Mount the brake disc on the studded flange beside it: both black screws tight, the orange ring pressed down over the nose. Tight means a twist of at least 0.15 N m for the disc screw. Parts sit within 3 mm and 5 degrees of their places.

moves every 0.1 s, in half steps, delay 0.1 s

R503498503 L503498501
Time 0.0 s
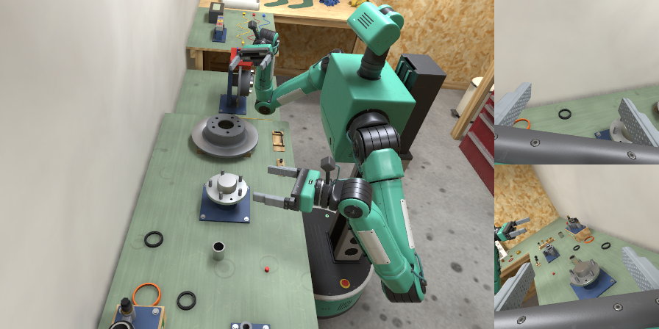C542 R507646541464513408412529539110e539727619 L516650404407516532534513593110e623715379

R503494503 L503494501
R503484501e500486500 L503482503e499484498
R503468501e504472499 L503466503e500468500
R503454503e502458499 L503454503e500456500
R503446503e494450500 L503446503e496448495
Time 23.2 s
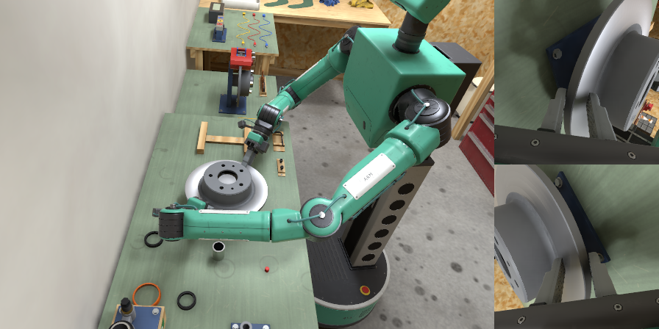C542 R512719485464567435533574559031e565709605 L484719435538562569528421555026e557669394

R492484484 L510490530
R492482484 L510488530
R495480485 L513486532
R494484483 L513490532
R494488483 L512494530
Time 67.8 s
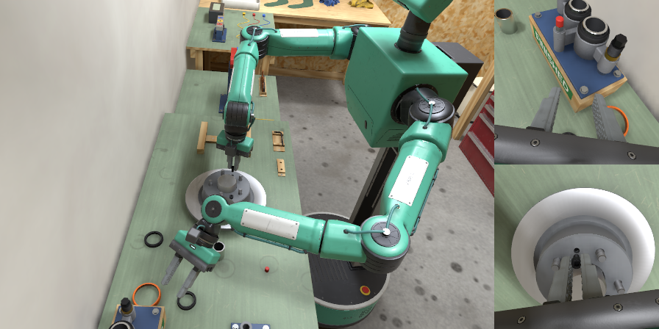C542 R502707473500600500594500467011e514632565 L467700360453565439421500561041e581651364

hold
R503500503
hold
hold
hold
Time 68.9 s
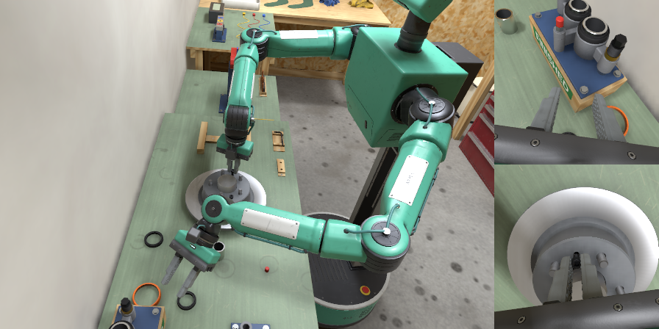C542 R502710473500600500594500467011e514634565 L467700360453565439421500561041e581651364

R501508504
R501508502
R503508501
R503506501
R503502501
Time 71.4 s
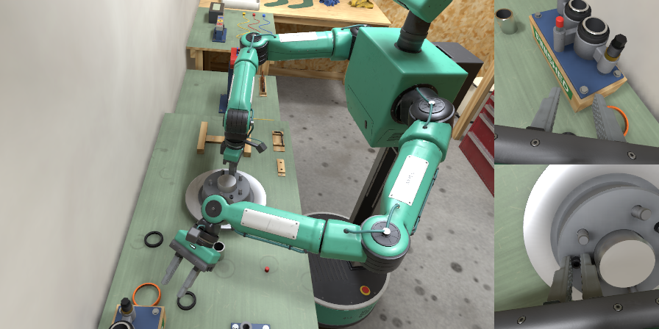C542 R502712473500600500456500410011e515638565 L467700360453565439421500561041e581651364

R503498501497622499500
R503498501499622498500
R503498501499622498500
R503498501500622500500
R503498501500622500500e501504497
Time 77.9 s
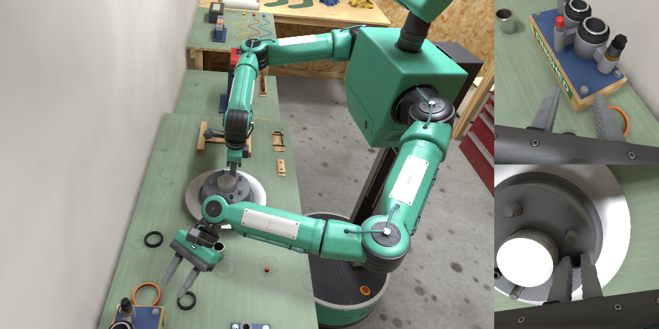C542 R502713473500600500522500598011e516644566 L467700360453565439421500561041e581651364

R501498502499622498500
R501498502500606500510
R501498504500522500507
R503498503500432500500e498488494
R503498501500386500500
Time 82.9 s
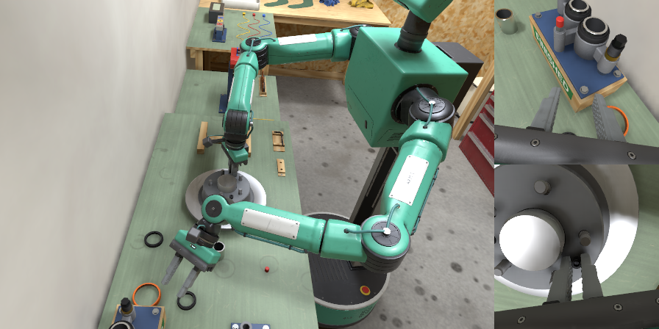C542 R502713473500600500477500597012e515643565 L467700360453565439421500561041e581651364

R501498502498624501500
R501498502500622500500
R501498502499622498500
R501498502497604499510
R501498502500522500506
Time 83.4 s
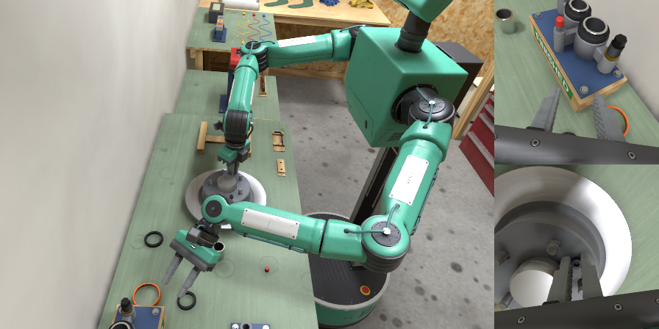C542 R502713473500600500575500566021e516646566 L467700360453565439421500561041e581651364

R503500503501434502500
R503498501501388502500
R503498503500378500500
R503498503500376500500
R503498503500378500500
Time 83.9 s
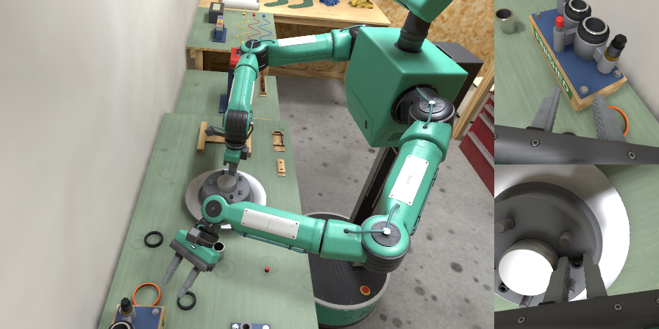C542 R502713473500600500497500600018e516644565 L467700360453565439421500561041e581651364

R503498501501380502500e498484494
R501498502501378502500
R501498502500378500500
R503498501500378500500
R503498501500378500500
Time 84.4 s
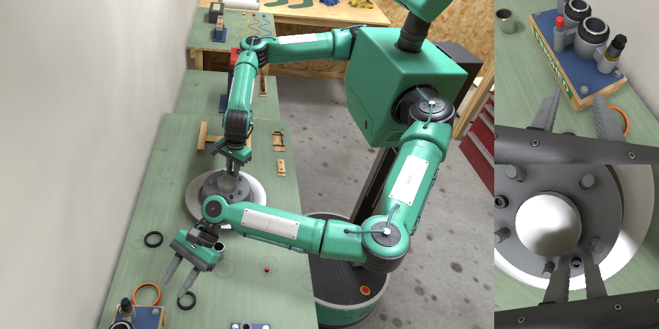C542 R502713473500600500409500541018e515640565 L467700360453565439421500561041e581651364

R503498501501378502500
R501498504499378503500
R501498504500378500500
R501498504500378500500
R503498501500378500500
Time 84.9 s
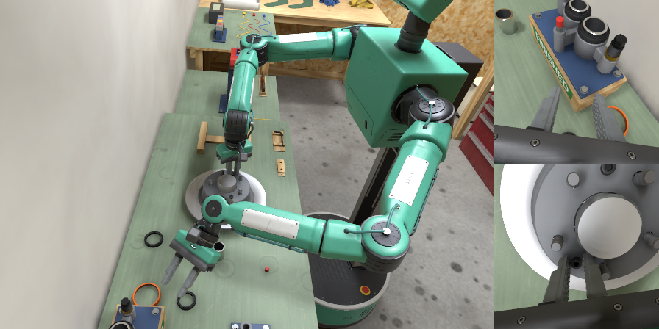C542 R502713473500600500423500436018e515639565 L467700360453565439421500561041e581651364

R503496501501378502500
R503496501501378502500
R503498501500378500500
R501500504500380500500
R501498504501380502500
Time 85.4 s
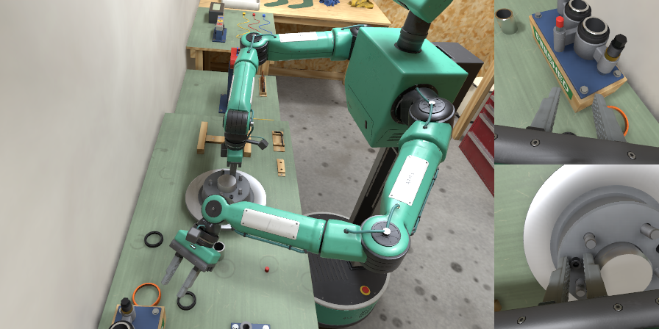C542 R502713473500600500524500403018e515637564 L467700360453565439421500561041e581651364

R501498504501378502500
R503498501501376502500
R503498501500388500500
R503498501500428500500
hold
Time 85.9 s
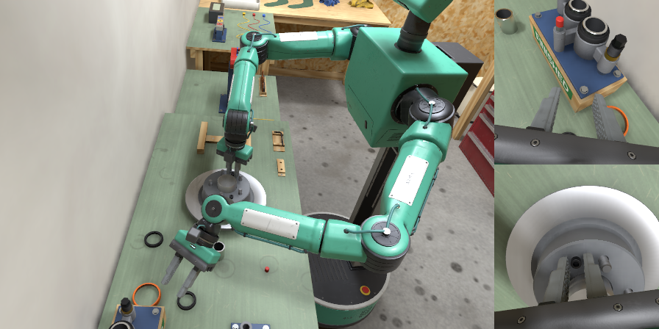C542 R502713473500600499594500465018e515636564 L467700360453565439421500561041e581651364

hold
hold
R501498504500550500482
R501498504500600500500
R503498503500620500500e501500496
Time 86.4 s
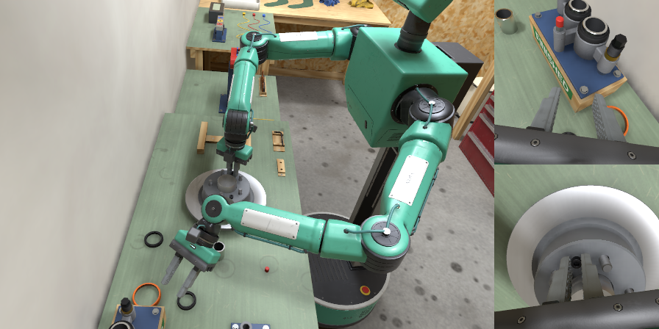C542 R502713473500600500577500436012e515637564 L467700360453565439421500561041e581651364

R503498503499620498500
R503498501499622498500
R503498501499622498500
R503498501500620500500
R503498501498622501500
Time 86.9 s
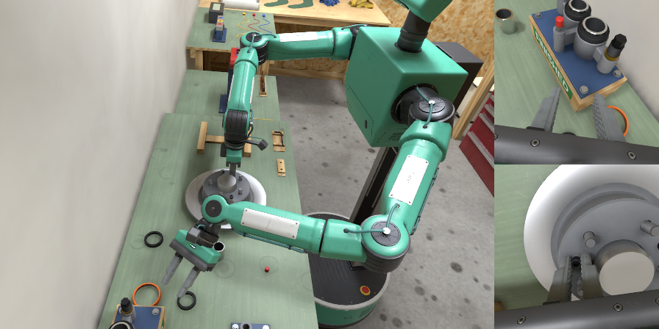C542 R502713474500600500477500403012e515637564 L467700360453565439421500561041e581650364

R503498501498622501500
R503498501497620499500
R503498501497622499500
R503498501497624499500
R503498501500622500500
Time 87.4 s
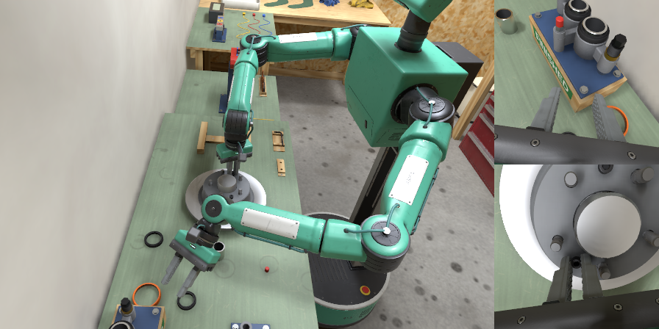C542 R502713474500600500402500478012e515639565 L467700360453565439421500561041e581650364

R503498501500622500500
R503498501497620499500
R503498501497620499500e501508496
R501498502498622501500
R501498502500622500500
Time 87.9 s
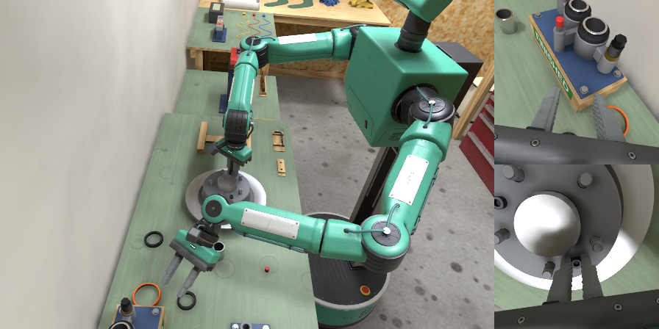C542 R502713474500600500438500578012e515641565 L467700360453565439421500561041e581650364

R501498502499622498500
R501498502499622498500
R501498502498622501500
R501498502498624501500
R501498502500622500500
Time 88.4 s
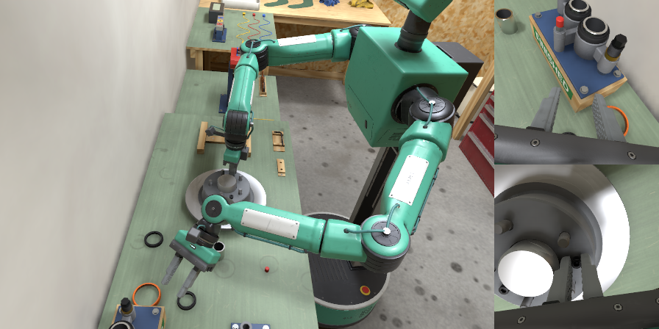C542 R502713473500600500543500590012e516645565 L467700360453565439421500561041e581650364

R501498502500606500510
R501498502500522500506
R501498504500432500500
R503498503500386500500
R503498503500378500500
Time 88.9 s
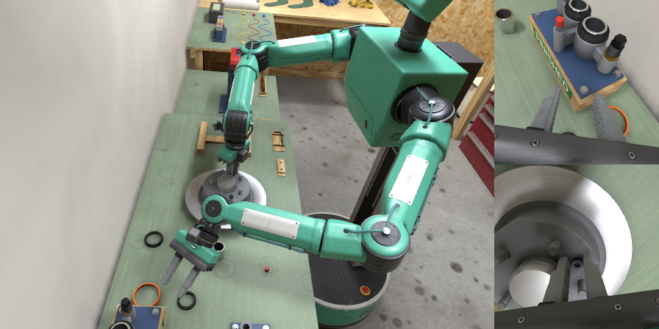C542 R502713474500600500541500591018e516645566 L467700360453565439421500561041e581650364

R503498501501378502500
R503498501501378502500
R503498501500380500500
R503498501500378500500
R501498502500378500500
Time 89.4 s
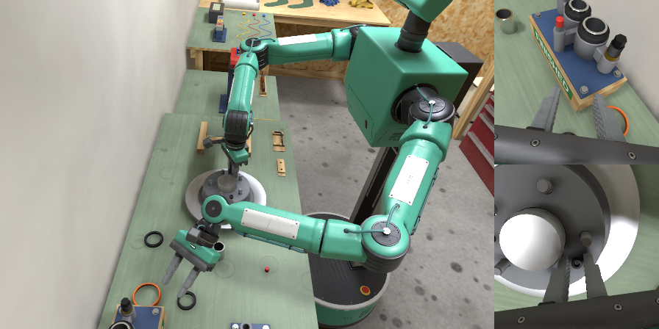C542 R502713473500600500436500577018e515642565 L467700360453565439421500561041e581650364

R501498504500376500500
R501498504501378502500
R503498503499378503500
R503498501500378500500
R503498501500378500500
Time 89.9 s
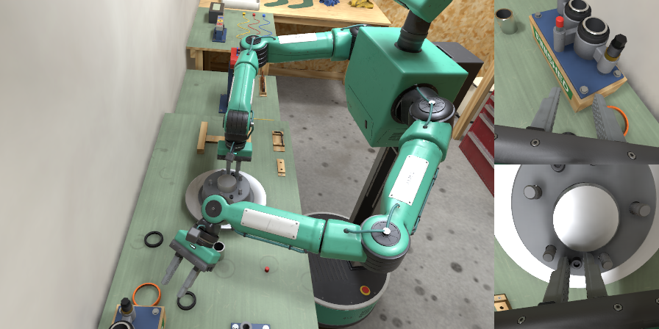C542 R502713474500600500403500476018e515640565 L467700360453565439421500561041e581650364

R503498501500378500500
R501498504500378500500
R501498504501378502500
R501498502501378502500
R503496501500378500500
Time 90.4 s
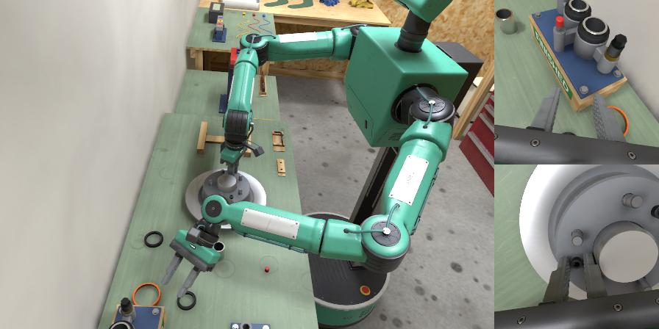C542 R502713474500600500479500402018e515638564 L467700360453565439421500561041e581650364

R503496501500378500500
R501498502501380502500
R501500502501380502500
R503498503500378500500
R503498503500384500500
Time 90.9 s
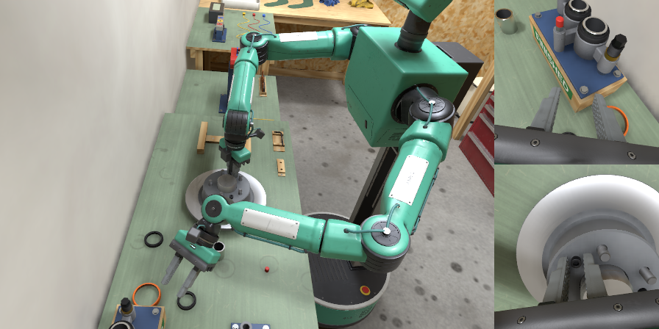C542 R502713473500600500579500438018e515637564 L467700360453565439421500561041e581650364

R501498504501428502500
R503498501501474502500
R503498501500496500500
hold
R501498504500508500482
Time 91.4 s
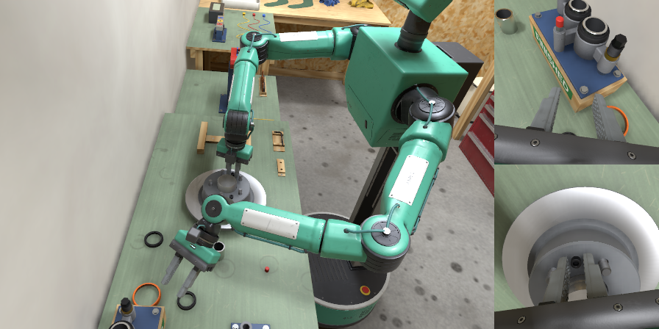C542 R502713473500600500594500467018e515636564 L467700360453565439421500561041e581650364

R501498504500550500500e500500494
R503498503500594500500
R503498501499616498500
R503498501497618499500
R503498501498620501500
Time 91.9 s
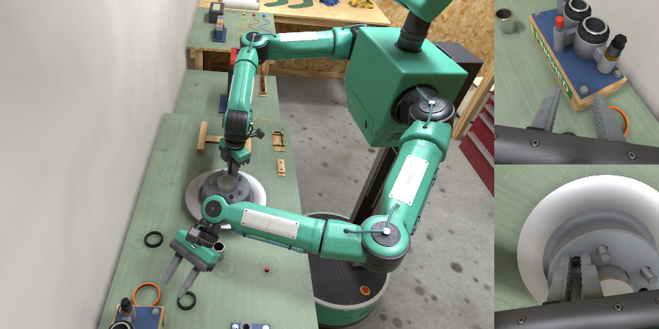C542 R502713473500600500543500410012e515637564 L467700360453565439421500561041e581651364

R503498501500620500500
R503498501499620498500
R503498501497618499500
R503498501497620499500e500502500
R503498501498622501500
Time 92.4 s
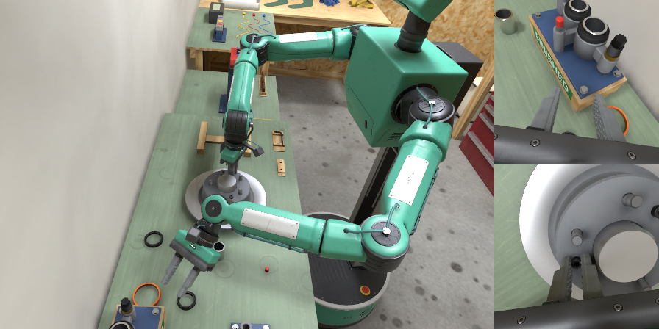C542 R502713474500600500439500421012e515638564 L467700360453565439421500561041e581651364

R503498501500620500500
R503498501498620501500
R503498501497620499500
R503498501497620499500
R503498501500620500500
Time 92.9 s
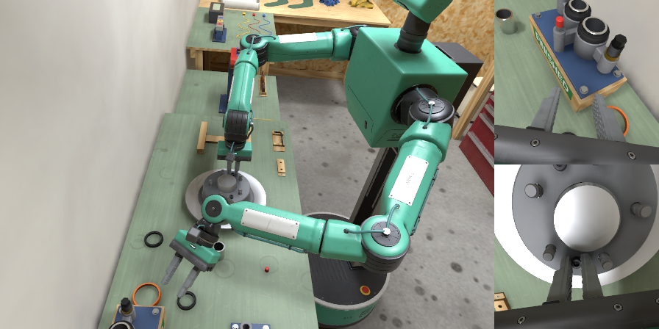C542 R502713474500600500402500518012e515639565 L467700360453565439421500561041e581651364

R503498501500620500500
R503498501497620499500
R501498502497620499500
R501498502497620499500
R501498502500620500500
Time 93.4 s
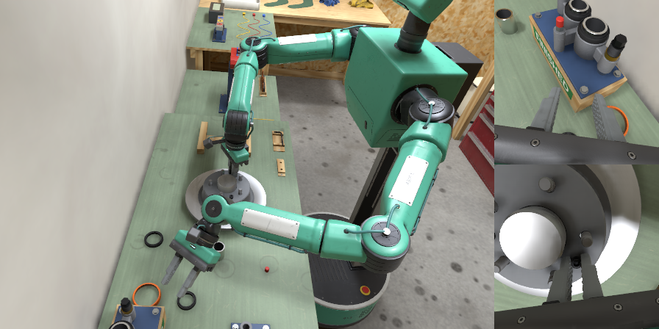C542 R502713473500600500472500596012e515642565 L467700360453565439421500561041e581651364

R501498502500620500500
R501498502500620500500
R501498502499622498500
R501498502497616499500
R503498501498596501500
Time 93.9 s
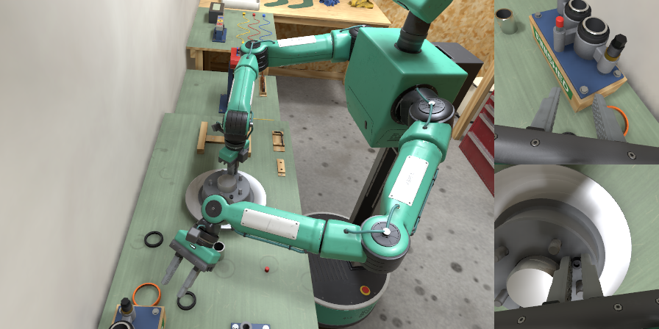C542 R502713474500600500572500569012e516646566 L467700360453565439421500561041e581651364

R503498501500570500500
R503498501500550500500
R503498501500534500500
R501498502500518500500
hold
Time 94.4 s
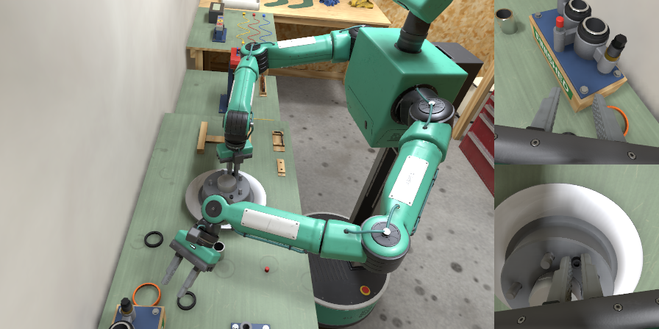C542 R502713473500600500594500534012e516647565 L467700360453565439421500561041e581651364

hold
R501498502500502500510
R501498502498502501506
L501498504500500500540
R503492503500500500500 L499500504500500500540
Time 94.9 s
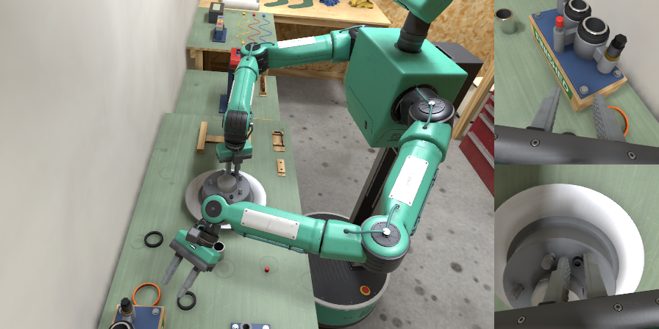C542 R502713473500600499594500533018e516647566 L467700360453565440421500561051e581651364

R503482503500498500500 L498502507500500500540
R504468505498496501500 L495508510500500500523
R503458509496490501540 L491514516
R503454522491472505540 L487518519
R503456535484454510540 L484520522
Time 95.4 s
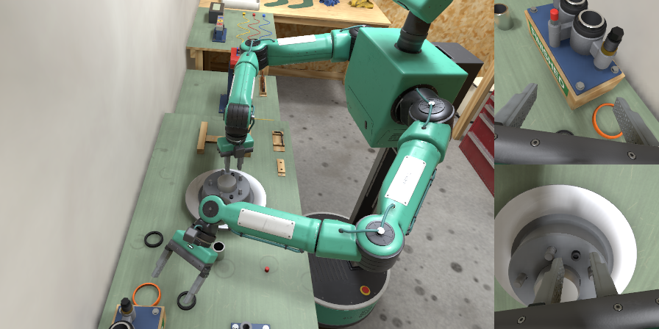C542 R502705475499600496590503543054e515643570 L464704362454565440421500561096e578653367

R504466549478434516526 L485520524
R505478559474418523500e511494608 L483520525
R507488565473406532500e521496626 L484522522
R508492567475404540500 L484522522
R507492570478404548500 L484524522
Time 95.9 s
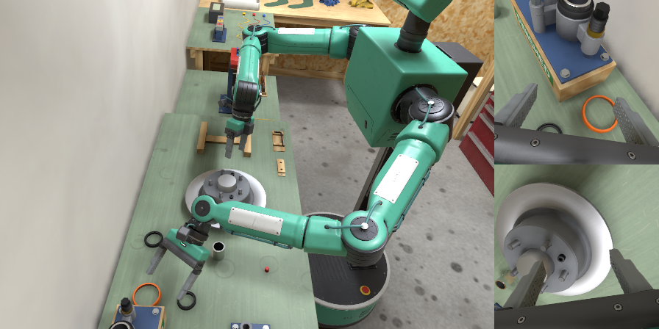C542 R503700490488594469534533588080e519641600 L460710368454565440421500561096e573656372

R507490571478406554500 L484522522
R507490571483410561500e561500625 L484522520
R509490571484414566500e567496612 L484520522
R509490571486418572500e574492608 L484522522
R509490571488424576500 L484524522
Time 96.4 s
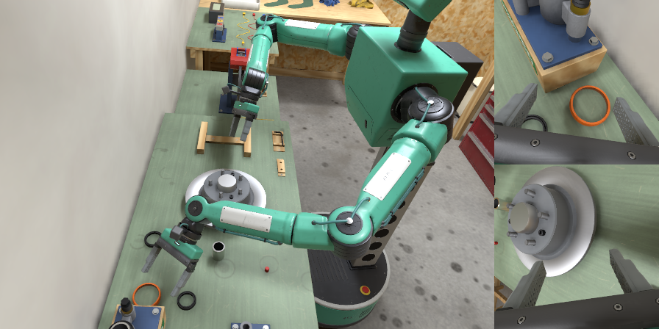C542 R505698508477576439441539571080e536641632 L455716373453565440421500561096e568660378

R507488563490436571500 L486520520
R507490552494448563500 L488516515e476498523
R506492536497464547500 L493512511e478488516
R503494522498478532500 L496506506e485492511
R503496509499488517500 Le491500510
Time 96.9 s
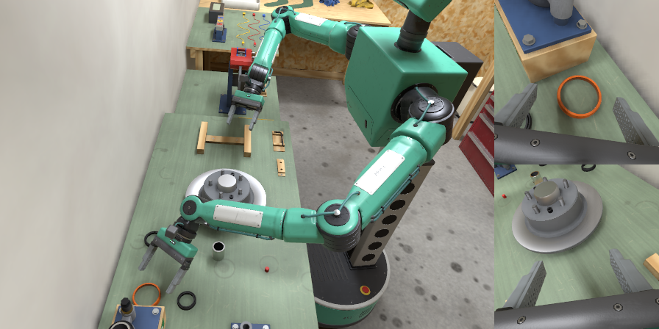C542 R506696521472558424407502535080e550638648 L451721377453564439421500561096e563659382

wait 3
L503498501
hold
hold
R503500497
hold
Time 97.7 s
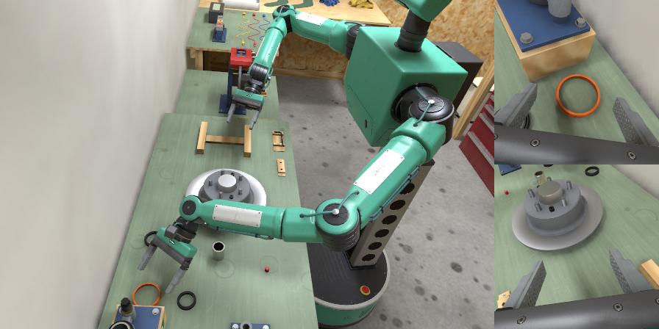C542 R506696521472558423406500534080e551638648 L451721377453565440421500561096e563659382

hold
R503498501
L502498499
L496508495
L489520491e479496520
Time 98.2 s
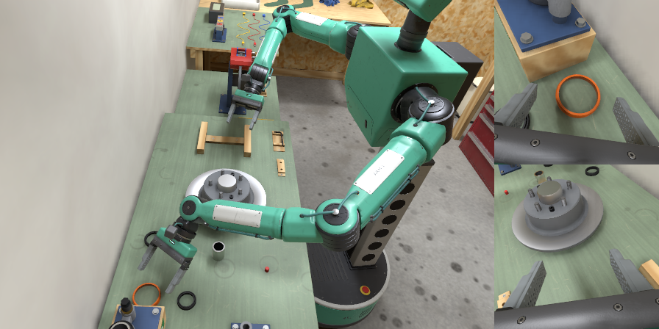C542 R506696521472558423406500534080e551638648 L451721377453565440421500561096e563660383

L481534487e472498530
L477538482e470508537
L484540484e476514536
L490532491e480512530
L496522495e485506524
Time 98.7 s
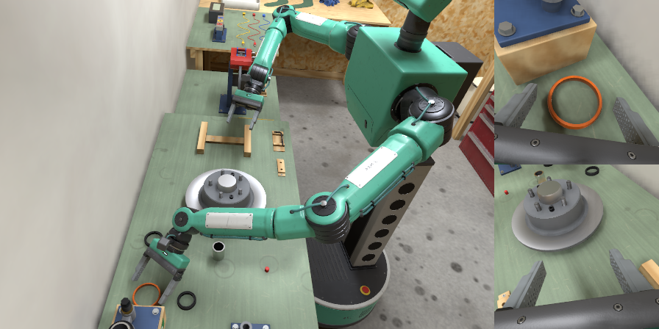C542 R506696521472558423406500534080e551638648 L446731373454565439421500561096e557661389

L501514496e487498517
Le489500512
hold
L503500501500500500460
L503500501500500500460
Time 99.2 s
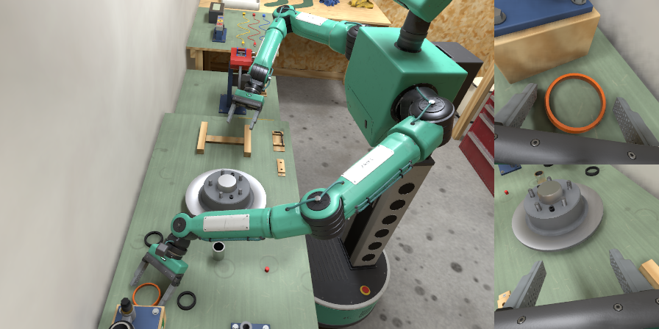C542 R506696521472558423406500534080e551638648 L445734372453565439421500561096e556660391

L503500501500500500460
L504500499500500500490
L504500499500500500490
L504500499500500500490
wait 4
L502490499
L505480503500502500500
L509464514500510500500
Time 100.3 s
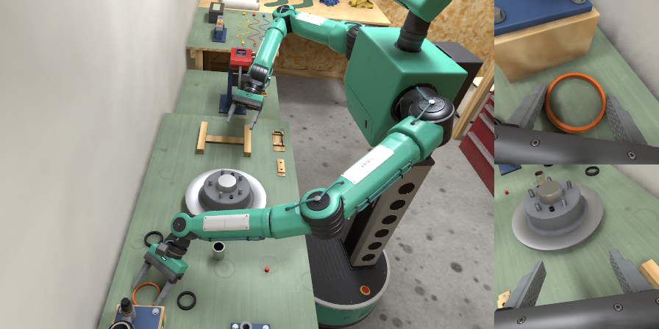C542 R506696521472558423406500534080e551638648 L445733373453564439421500561075e556660390

L514452529500520500500
L522438547501534502500
L532428565501546502500
L540428581500556500500
L543432591500564500500e555454439
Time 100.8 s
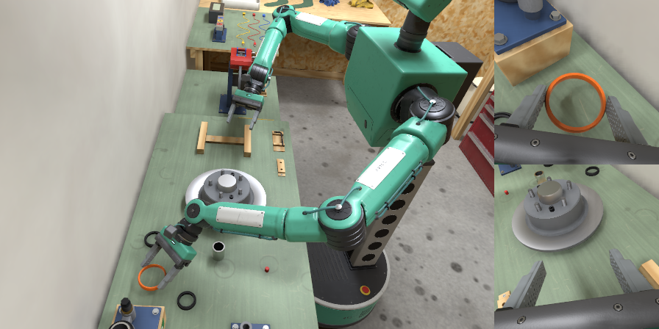C542 R506696521472558423406500534080e551638648 L451719385438564455441500581075e569650373

L548440598500568500500e555454445
L551448601500568500500e549460456
L551462601500568500500e538466468
L552468603502568499500
L553472602502568499500
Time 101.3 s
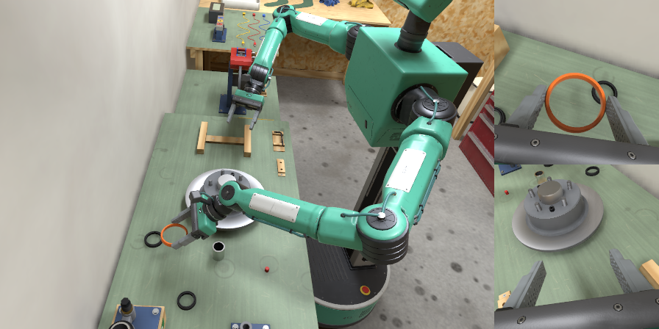C542 R506696521472558423406500534080e551638648 L464706410424564498498501600075e582640362

L556474604500570500500e513452487
L558478603500570500500e495434497
Re497500497 L557482601502566499500e478420510
L549488583502554499500
L538492563500542500500e469438521
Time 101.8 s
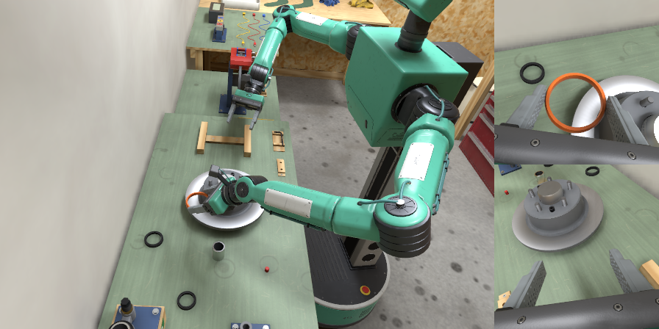C542 R506696521472558423406500534080e551638648 L479700436436565542555500584075e581624361

L534494552500536500500e483474512
L537496553500536500500e501532497
Re497500499 L548500568500548500500e506578494
L558502578501556502500
L554504573503552501500
